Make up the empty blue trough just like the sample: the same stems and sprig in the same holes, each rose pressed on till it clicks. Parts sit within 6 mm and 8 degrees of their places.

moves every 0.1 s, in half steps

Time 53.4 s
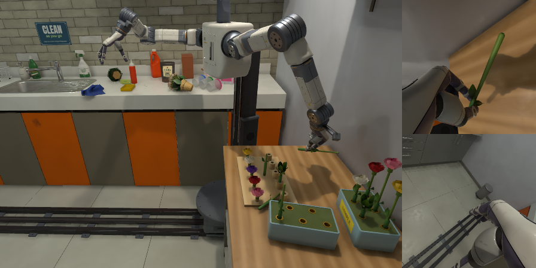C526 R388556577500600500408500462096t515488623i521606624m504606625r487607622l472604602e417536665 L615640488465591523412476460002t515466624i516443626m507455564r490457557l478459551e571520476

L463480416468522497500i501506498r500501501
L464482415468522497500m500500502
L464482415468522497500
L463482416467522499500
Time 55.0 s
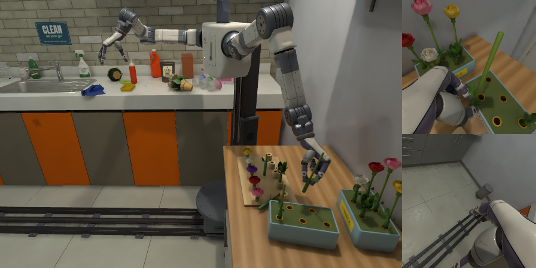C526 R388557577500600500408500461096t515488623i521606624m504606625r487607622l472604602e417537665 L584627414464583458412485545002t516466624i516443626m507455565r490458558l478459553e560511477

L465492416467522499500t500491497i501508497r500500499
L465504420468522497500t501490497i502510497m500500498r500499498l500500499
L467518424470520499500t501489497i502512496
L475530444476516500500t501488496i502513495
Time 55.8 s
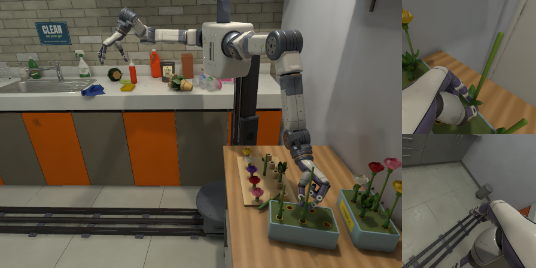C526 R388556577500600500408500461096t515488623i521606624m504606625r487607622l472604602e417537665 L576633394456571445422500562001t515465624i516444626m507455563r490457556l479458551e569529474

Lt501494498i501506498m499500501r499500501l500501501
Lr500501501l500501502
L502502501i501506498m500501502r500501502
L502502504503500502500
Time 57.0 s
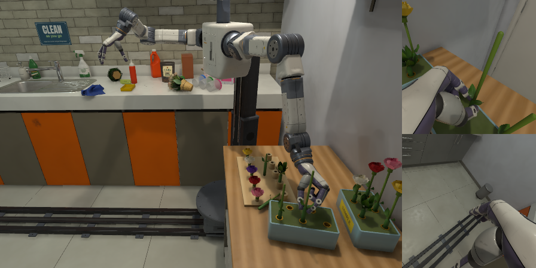C526 R388557577500600500408500462096t515488623i521606624m504606625r487607622l472604602e417537665 L576637395455571445422498562001t516466624i516443626m507456565r490458558l478459553e570532474

L500512500
L500512500
L500512500
L500512500
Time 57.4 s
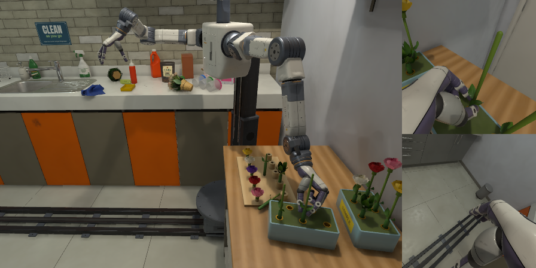C526 R388557577500600500408500461096t515488623i521606624m504606625r487607622l472604602e417537665 L576639395455571445422498562001t516466624i516443626m507456565r490458558l478459553e572535474

L500512500
L500512500
L500512500
L500512500
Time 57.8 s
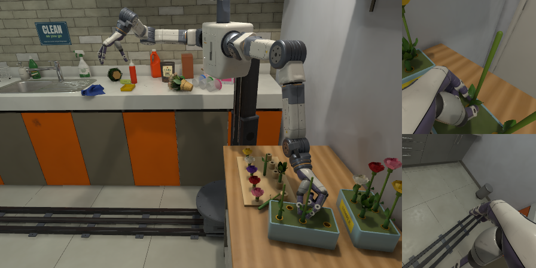C526 R388557577500600500408500461096t515488623i521606624m504606625r487607622l472604602e417537665 L576642395455571446422498562001t516466624i516443626m507456565r490458558l478459553e573537475

L500512500
L499512502
L499508502
L500504500
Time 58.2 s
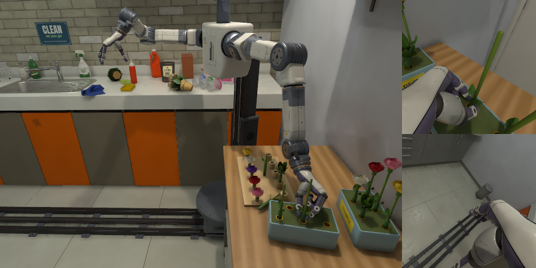C526 R388556577500600500408500461096t515488623i521606624m504606625r487607622l472604602e417537665 L576643395455571445422499562001t516465624i516443626m507456565r490458558l478459553e574539475

Lt499493498i501508498
Lt499491497i501509497m500499499r500500499
Lt500490497i502510497l500500499
Lt500495499i501505499
L502502501t501500500i500499500m500501501r500500501l500500501
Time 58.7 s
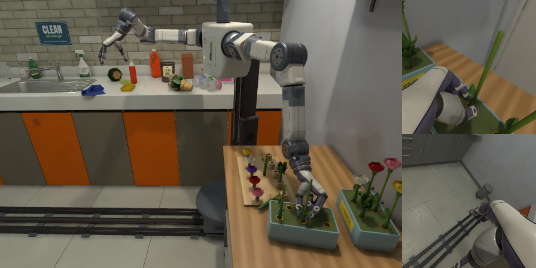C526 R388557577500600500408500461096t515488623i521606624m504606625r487607622l472604602e417537665 L576643395455571445422498562002t516465624i516443626m507455564r490458557l478459552e574540475

Lt500502500i499498500r500500501l500500501
L502502501t500504500i499496500
Lt499509500i499490499m500500502r500500502l500500501
Lr500502503l500500502
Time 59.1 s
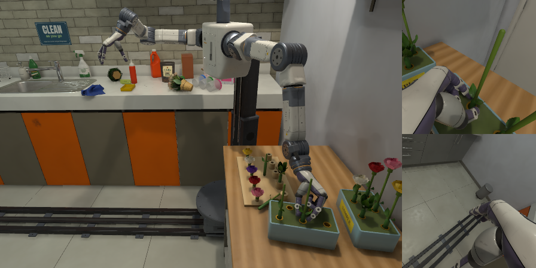C526 R388557577500600500408500462096t515488623i521606624m504606625r487607622l472604602e417537665 L576644395455571446422498562011t516472624i515436625m507456566r490458559l478459553e574539475

L500500500t499504500m500500502r500502504l501502505
L502500501i500498500m500500502r500502504
L509496511
L519492525i500501500m499500502r500500502l500500502
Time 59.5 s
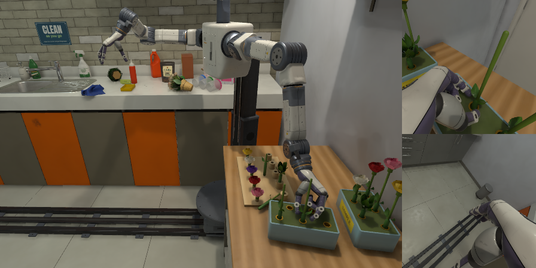C526 R388556577500600500408500462096t515488623i521606624m504606625r487607622l472604602e417537665 L578643397455571446422498562015t515474624i515432625m507456569r490460564l479461558e574539475

L529488539m499500502r500500502
L534486553m500500502
L532476570499500502500m500500502r500499501
L526468586496500502500m500500502
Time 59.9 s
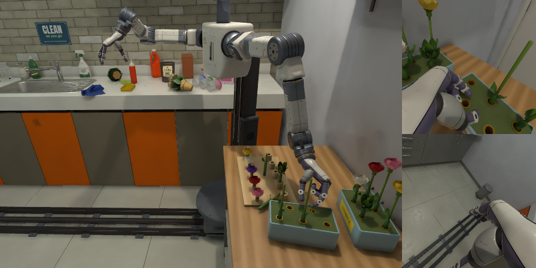C526 R388556577500600500408500462096t515488623i521606624m504606625r487607622l472604602e417537665 L584639410455570445422498562015t515474624i515432625m506457571r490460566l478461559e571533474

L516458593m500500502
L506452594497500501500m500500502
L502448593496500502500m500500502
L499448597m500500502
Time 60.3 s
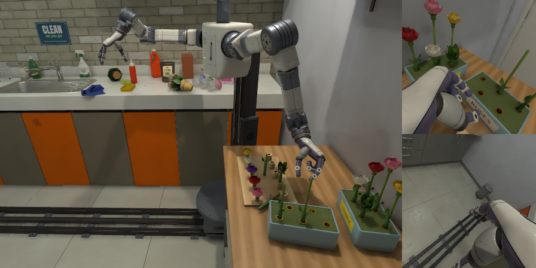C526 R388557577500600500408500462096t515488623i521606624m504606625r487607622l472604602e417537665 L586629430455568443421499562015t515474624i515432625m506457573r490459566l478461559e564523474

L499454597498500503500
L500460599
L499478604496502502500
L498498603496502502500
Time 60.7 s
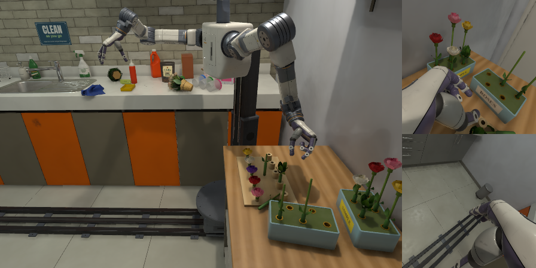C526 R388557577500600500408500462096t515488623i521606624m504606625r487607622l472604602e417537665 L586622451454567442421500562015t515474624i515432625m506457574r490459566l478461559e562519474

L496534591496500502500
L492566572496500502500
L489586541
L485588514498502503500
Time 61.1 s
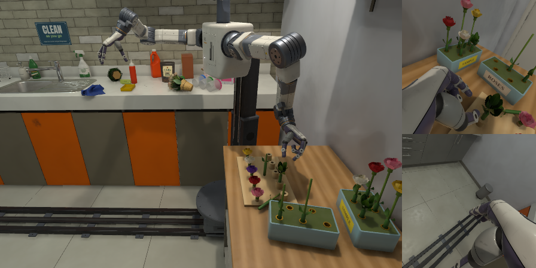C526 R388556577500600500408500461096t515488623i521606624m504606625r487607622l472604602e417537665 L584635463453565440421500562015t515474624i515433625m506457574r490459566l478461559e572534475

L483570496
L485546490
L491522492
hold
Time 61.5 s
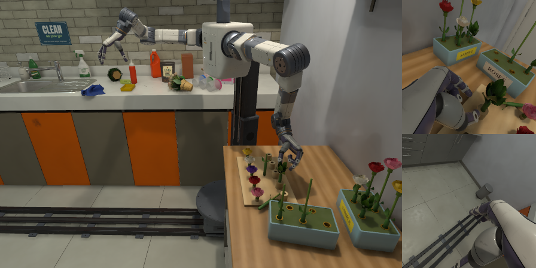C526 R388557577500600500408500462096t515488623i521606624m504606625r487607622l472604602e417537665 L582644462452564440422500562015t515474624i515433625m506457574r490459566l478461559e578542476

hold
hold
hold
L496508492498498499500
L489514485
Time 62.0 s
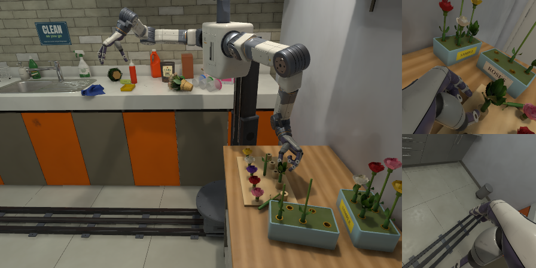C526 R388556577500600500408500462096t515488623i521606624m504606625r487607622l472604602e417537665 L581645461453564440421500562015t515474624i515433625m506457574r490459566l478461559e578543477

L483520479
L483520476
L484516477
L485508480
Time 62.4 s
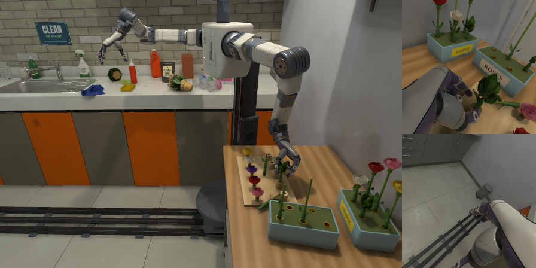C526 R388556577500600500408500462096t515488623i521606624m504606625r487607622l472604602e417537665 L578648456453564439421500562015t515474624i515433625m506457574r490459566l478461559e578545477

L485504483
L487502484
L492502490
hold
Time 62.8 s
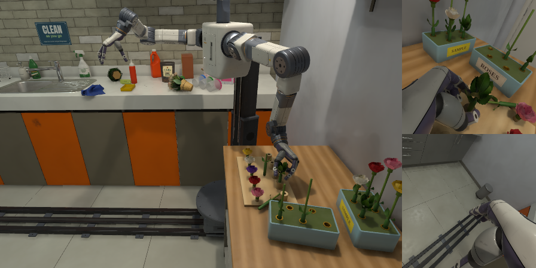C526 R388557577500600500408500462096t515488623i521606624m504606625r487607622l472604602e417537665 L576649454453564439421500562015t515474624i515433625m506457574r490459566l478461559e578544477

hold
Lt500496500i500504500
hold
Lt500496500i500504500
Lt500496500i500504500
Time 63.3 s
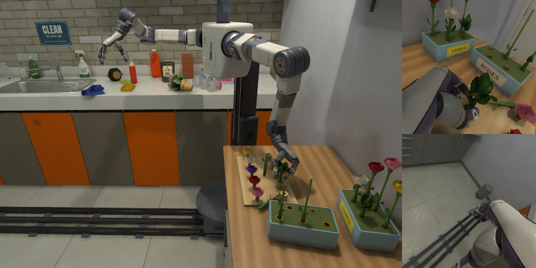C526 R388557577500600500408500462096t515488623i521606624m504606625r487607622l472604602e417537665 L576649454453564439421500562009t515470624i515437625m506457574r490459566l478461559e578544477

Li500504500
Lt500497500i500505500
Lt500496500i501505500
Li501505500
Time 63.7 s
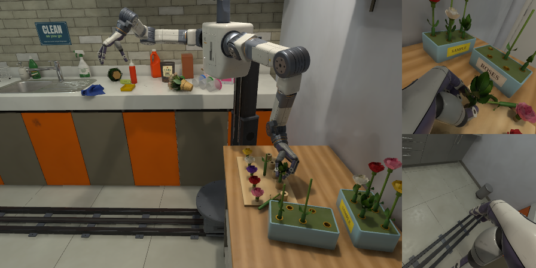C526 R388557577500600500408500461096t515488623i521606624m504606625r487607622l472604602e417537665 L576649454453564439421500562002t515466624i516442626m506457574r490459566l478461559e578544477

Lt500498500
Lt500496498i500505498
Lt501491497i501509496m500500497r500500497l501500498
Lt501487495i502512495
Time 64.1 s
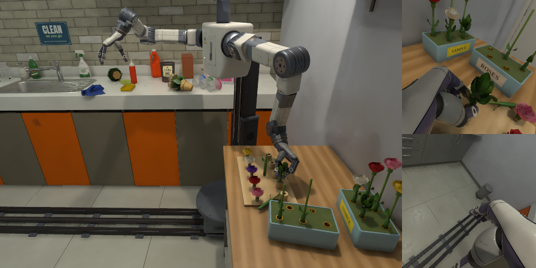C526 R388557577500600500408500462096t515488623i521606624m504606625r487607622l472604602e417537665 L576649454453564439421500562001t515466624i516444625m506457573r490459564l479461558e578544477

Lt501488496i502511496m500500497r500500497l501499497
Lt501488496m500500497r500500497
Lm500500497l500500498
Lm500500497r500500497l500500498
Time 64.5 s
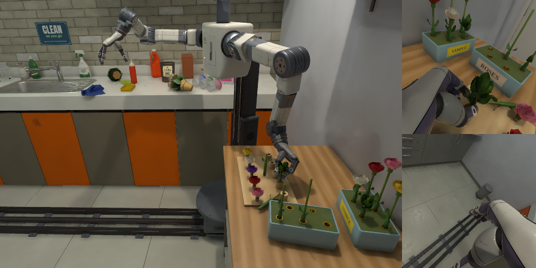C526 R388557577500600500408500462096t515488623i521606624m504606625r487607622l472604602e417537665 L576649454453564439421500562000t515465624i516444625m507456569r490460561l479460555e578544477

hold
Lm500500497r500500497l500499498
hold
L500496500m500500497r500499498l500499498
L500484500
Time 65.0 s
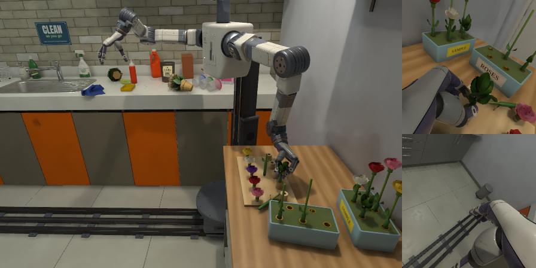C526 R388557577500600500408500462096t515488623i521606624m504606625r487607622l472604602e417537665 L576648454453564439421500561000t515465624i516444625m507456565r491459558l478459552e578544477

L500466500m500499498r499499499l500499498
L499448497500502500500
L498436489500504500500m500499498r499499499
L496440456500508500500
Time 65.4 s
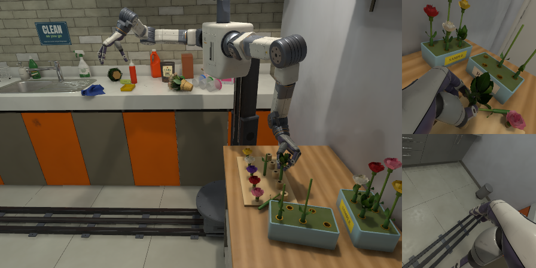C526 R388557577500600500408500462096t515488623i521606624m504606625r487607622l472604602e417537665 L576637452452564441422500563001t515465624i516444625m507455563r490458556l478458551e573535475

L495448422499510502500
L494460399499512502500
L492468391500512500500
L492474388501512498500
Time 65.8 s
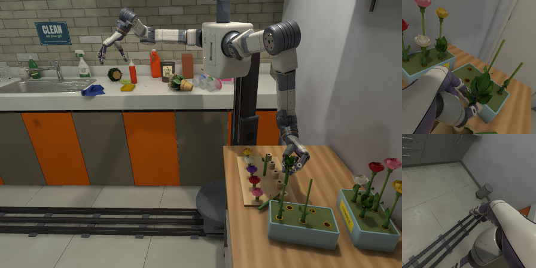C526 R388557577500600500408500461096t515488623i521606624m504606625r487607622l472604602e417537665 L574629431447564445428500570001t515465624i516444625m507455563r490458556l478458551e566523474

L492478391500512500500
L491492399500512500500
L489510413500510500500
L490528444500506500500
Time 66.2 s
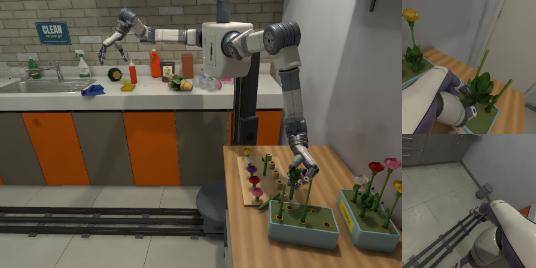C526 R388557577500600500408500462096t515488623i521606624m504606625r487607622l472604602e417537665 L571629411442564449434500575001t515465624i516444625m507455563r490458556l478458551e566523474

L491534474
L496526495
hold
hold
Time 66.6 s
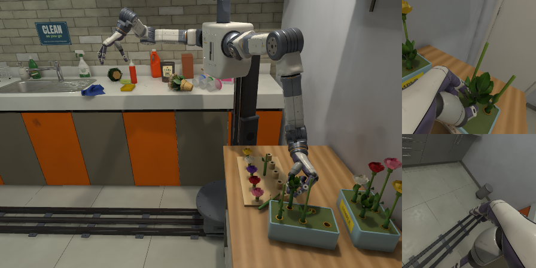C526 R388556577500600500408500462096t515488623i521606624m504606625r487607622l472604602e417537665 L571633409442564449435500576001t515465624i516444625m507455563r490458556l478458551e569528474

Lt502488496r500499499
hold
L502502501503502502500
L504502501505502503500
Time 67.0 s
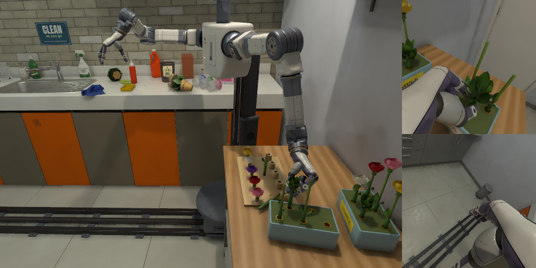C526 R388557577500600500408500462096t515488623i521606624m504606625r487607622l472604602e417537665 L571633410441564451435498576001t515465624i516443625m507455563r490457556l478458551e569528474

L503504502
L500508500502500501500
L498512499
L500512500
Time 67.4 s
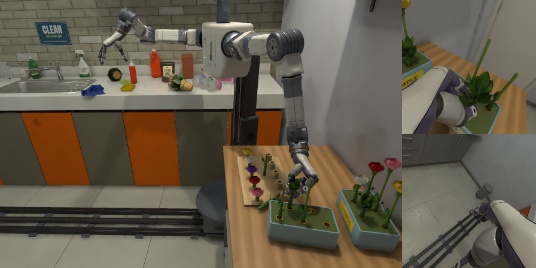C526 R388557577500600500408500462096t515488623i521606624m504606625r487607622l472604602e417537665 L571635410440564452435497576001t515465624i516443625m507455563r490457556l478458551e570529474

L502512501
L500512500
L500512500
L500512500
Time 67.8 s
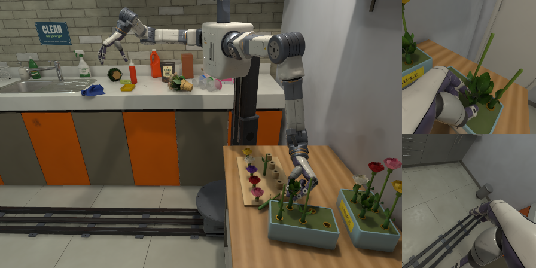C526 R388556577500600500408500461096t515488623i521606624m504606625r487607622l472604602e417537665 L571637410440564452435497576001t515465624i516443625m507455563r490457556l478458551e571532475

L500512500
L500512500
L499512502
L499512502
